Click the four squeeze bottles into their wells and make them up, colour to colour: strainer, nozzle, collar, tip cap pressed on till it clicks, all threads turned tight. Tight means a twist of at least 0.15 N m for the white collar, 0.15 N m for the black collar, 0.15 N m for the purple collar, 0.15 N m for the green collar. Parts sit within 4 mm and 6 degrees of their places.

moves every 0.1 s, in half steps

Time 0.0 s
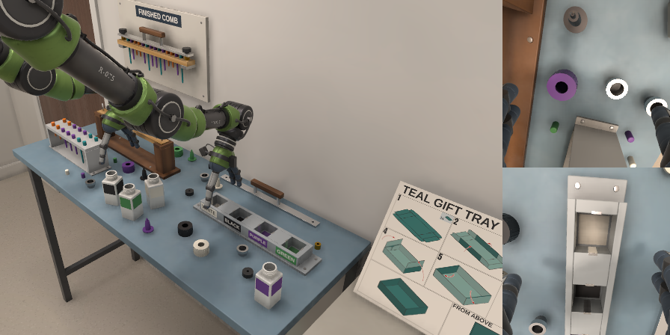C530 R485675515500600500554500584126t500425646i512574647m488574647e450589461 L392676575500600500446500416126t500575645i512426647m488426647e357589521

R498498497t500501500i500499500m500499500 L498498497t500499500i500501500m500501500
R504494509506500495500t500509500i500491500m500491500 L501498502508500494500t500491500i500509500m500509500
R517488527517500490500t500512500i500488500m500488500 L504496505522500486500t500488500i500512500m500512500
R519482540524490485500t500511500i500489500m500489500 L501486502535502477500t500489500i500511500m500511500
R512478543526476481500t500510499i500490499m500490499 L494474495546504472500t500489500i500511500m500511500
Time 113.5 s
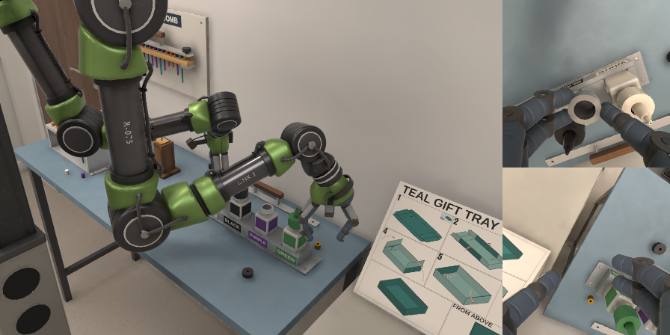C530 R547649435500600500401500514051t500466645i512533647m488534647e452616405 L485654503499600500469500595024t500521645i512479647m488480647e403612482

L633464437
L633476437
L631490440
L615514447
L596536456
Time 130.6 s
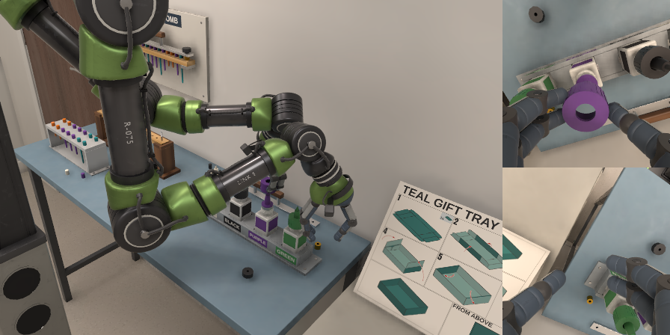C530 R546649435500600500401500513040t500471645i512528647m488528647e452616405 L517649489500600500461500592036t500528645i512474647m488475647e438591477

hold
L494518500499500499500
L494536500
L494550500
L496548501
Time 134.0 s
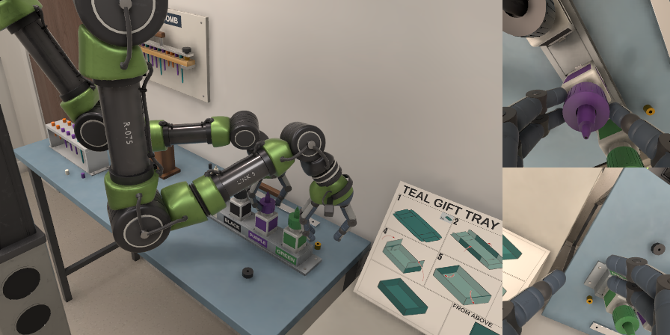C530 R546649435500600500401500513040t500471645i512528647m488528647e452616405 L517666488499600499597501523040t500530646i512472647m488474647e414607482

L497496500t500506500i500494500m500492500
R497498500 L496472501500496500500t500506500
L493446507500494500500t500503500
L485424524500488500500
L475416546500482500500
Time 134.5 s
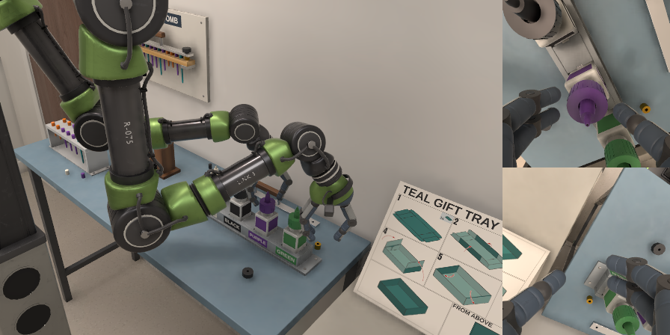C530 R546649435500600500401500513040t500471645i512528647m488528647e452616405 L517661489499600499597501525052t500536645i512467647m488466647e413607482

L463422576500474500500
L452434598500466500500
L442450617501460501500
L437464625501456501500
L435476630501452501500
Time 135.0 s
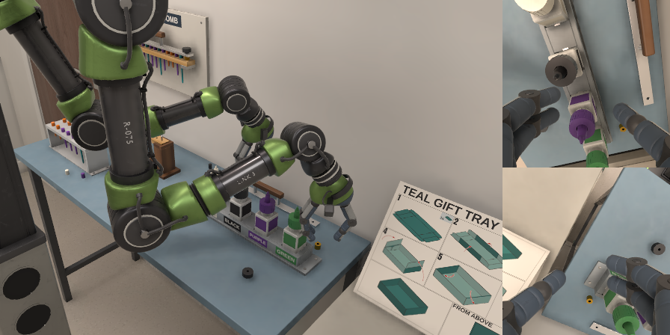C530 R546649435500600500401500513040t500471645i512528647m488528647e452616405 L508647508500600499589501546052t500536645i512467647m488466647e409609487

L434484631501452499500
L433492633501450499500
L433494633501452499500
L434494634501454501500
L434496631501458501500
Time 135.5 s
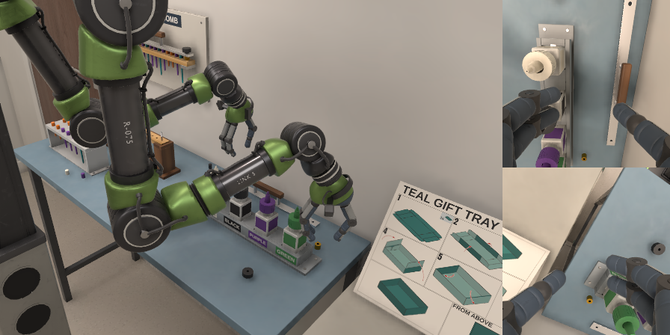C530 R546649435500600500401500513040t500471645i512528647m488528647e452616405 L495646534500600499569500573052t500536645i512467647m488466647e404610492

L437498628501462501500
L442502617503468500500
L455512590503478500500
L468520561503486500500
L482518530
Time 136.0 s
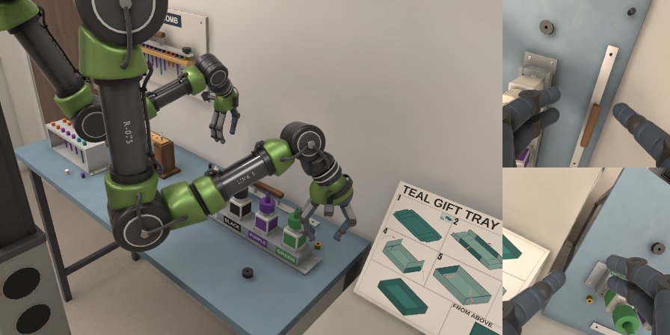C530 R546649435500600500401500513040t500471645i512528647m488528647e452616405 L485647555500600500552500585052t500536645i512467647m488466647e403610498

L490510513
hold
L497500500500500500500
hold
hold
B497498500
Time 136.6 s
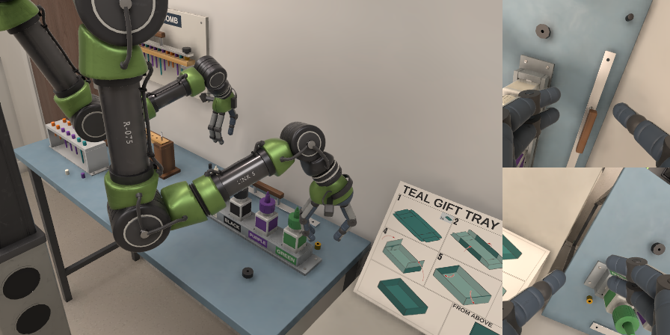C530 R546649435500600500401500513040t500471645i512528647m488528647e452616405 L485648557500600500551500586052t500536645i512467647m488466647e403610498

B490492500
B479483501
B468474501
B459467501
B453462501
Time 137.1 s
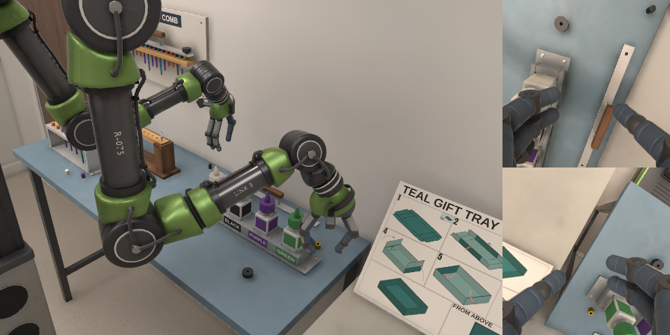C530 R545648421500600499401500513040t500471645i512528647m488528647e451616390 L483649543500600500551500586052t500536645i512467647m488466647e401610483

B449459502
B449459502
B452461502
B458466501
B465472501
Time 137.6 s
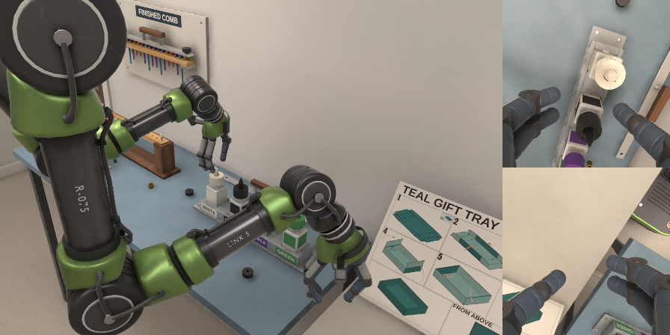C530 R543649388500600500401500512040t500471645i512528647m488528647e450616358 L480648510500600500551500586052t500536645i512467647m488466647e399610451

B475480501
B486489501
hold
hold
hold
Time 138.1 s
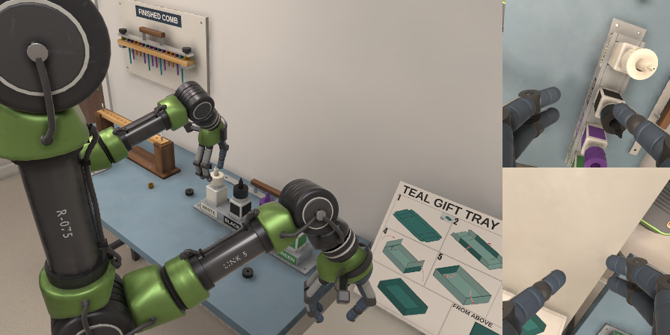C530 R542648380500600500401500512040t500471645i512528647m488528647e449616349 L479648502500600500551500586052t500536645i512467647m488466647e398610443

hold
hold
hold
hold
hold
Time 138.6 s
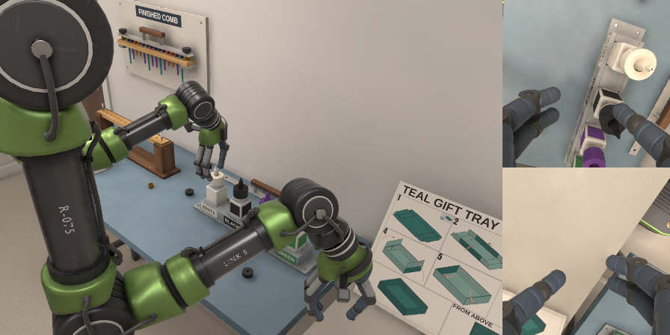C530 R542648380500600500401500512040t500471645i512528647m488528647e449616350 L479648502500600500551500586052t500536645i512467647m488466647e398610442

hold
hold
hold
hold
hold
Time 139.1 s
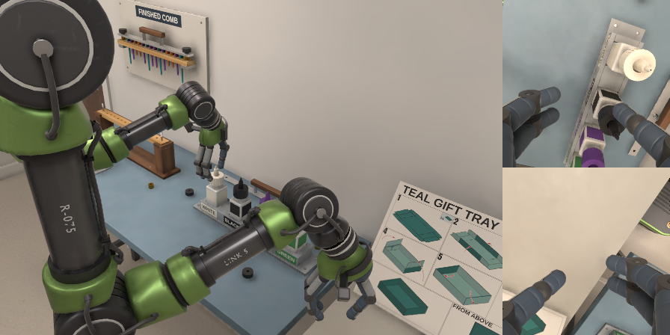C530 R543649381500600500401500512040t500471645i512528647m488528647e449616350 L480649502500600500551500586052t500536645i512467647m488466647e398610442

R497486506500498500500t500496500i500504500m500504500 L507492499499490501500t500501500i500498500m500499500
R497474520500496500500t500493500i500507500m500507500 L517490503496478501500
R496472547500492500500 L530498507492458503500i500499500
R495480574500486503500 L537514508489442503500
R492490602501478504500 L541524510487430504500
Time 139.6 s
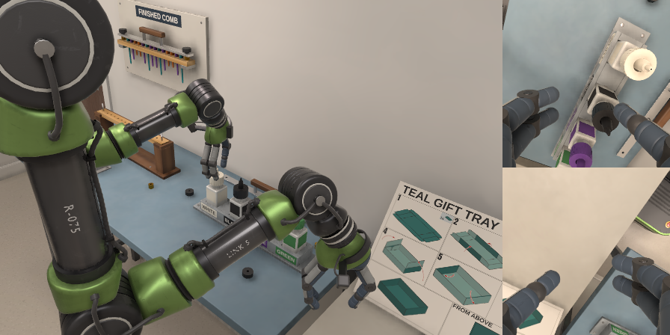C530 R542645386500600500400500509052t500465645i512534647m488534647e452616351 L483648503499600496534504594054t500536645i512465647m488465647e404607445

R489496622500472506500 L540530508486424503500
R488498634501466507500 L537530508484422501500
R486500641501460507500 L533530507483420500500
R486500641500456508500 L533530507483420497500
R486500641500454508500 L533532507484420496500
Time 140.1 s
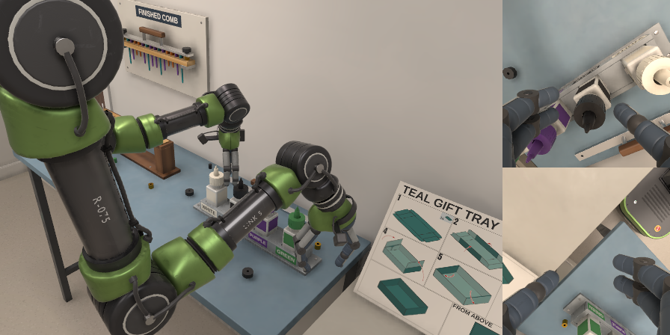C530 R541645412495600499401495486053t500464645i512534647m488535647e461615359 L491655504503599485482515597054t500536645i512465647m488465647e417598452

R488500643500454508500 L534536508486424494500
R488500643499452507500 L533540507487430493500
R488502643499452507500 L523544506491446494500
R486504641497452508500 L513544501494458497500
R486512641497454508500 L504532499497436497500
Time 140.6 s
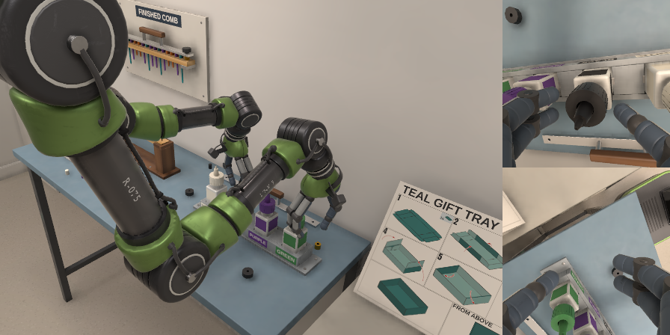C530 R539646440490599494411489455054t500464645i512534647m488535647e472611373 L498663505513597481443523579054t500536645i512465647m488465647e426589458

R485518640499456507500 L499516496499400499500
R488532634497460506500 L496504493499366499500
R488546623499464504500 L496498493500350500500
R489564602499470504500 L496498493500346500500
R492576576500476503500 L496498493501344501500
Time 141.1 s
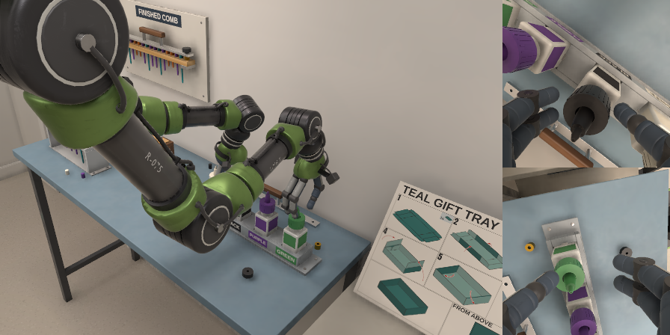C530 R536653466488599488428483433054t500464645i512534647m488535647e480603390 L499666505525597497404525512054t500536645i512465647m488465647e430585461

R495576545501484501500 L497496494499344501500
R496566521500490500500 L497496494499344501500
R497544506 L497496494499344501500
L499496493499342501500
L500496494499342499500
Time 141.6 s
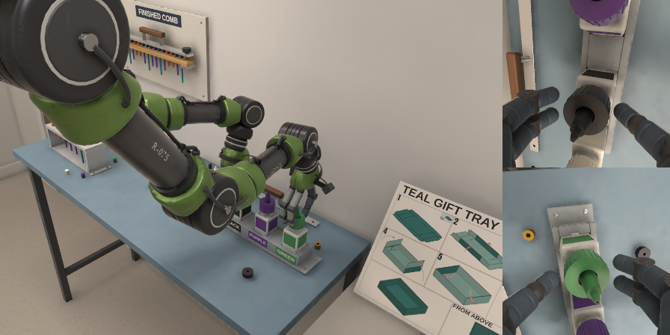C530 R536665472488598487433482428054t500464645i512534647m488535647e482599395 L499666505517597518434525429054t500536645i512465647m488465647e430583463

L501498496499342499500
L501498499499344499500
L500498500499344499500
L501498501499344499500
L500498500499342499500
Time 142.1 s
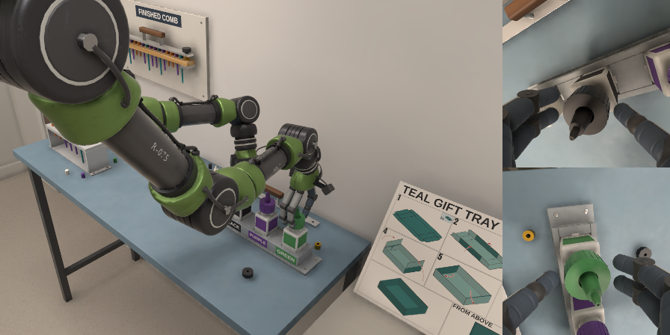C530 R536665472488598487433483428054t500464645i512534647m488535647e481599395 L499665505490597523541525412054t500536645i512465647m488465647e427587462

L500498500499342499500
L499498501499342499500
L499498501500344497500
L499498504500348497500
L500498503500368497500
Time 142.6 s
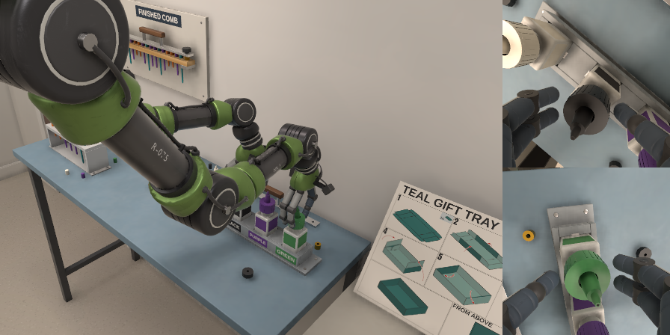C530 R536665472488598487433483428054t500464645i512534647m488535647e481599395 L499665506475597502597525493054t500536645i512465647m488465647e424590460

L499498501500394497500
L499498499501432499500
hold
hold
hold
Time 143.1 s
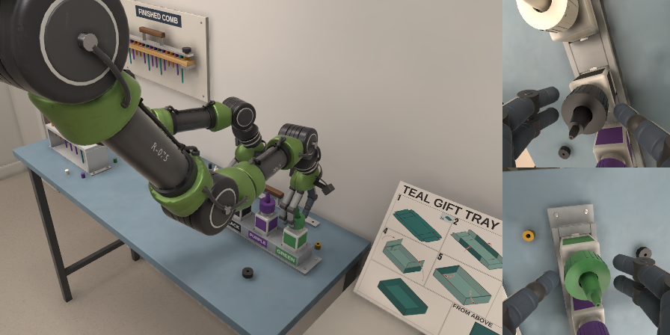C530 R536665472488598487433483428054t500464645i512534647m488535647e482599395 L499665506478597491589524539054t500536645i512465647m488465647e423591458

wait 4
L497496497
hold
hold
L497498497
hold
hold
Rt500505500i500495500m500495500 L500500497t500495500i500505500m500505500
